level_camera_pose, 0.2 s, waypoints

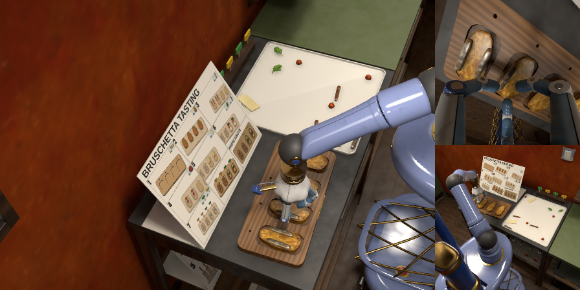R 105 1242 758, 0 100 0, 35 0 94, 30, tips 0 -23 132, 20 12 133, -20 11 133. Base. Camera 1309, -6 78 62, 100 7 0
R526811439500600500535500594030t500500500i500500500m500500500 B500500500

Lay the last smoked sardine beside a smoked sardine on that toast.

R532808445500600500535500594048t500490502i510506503m491506503
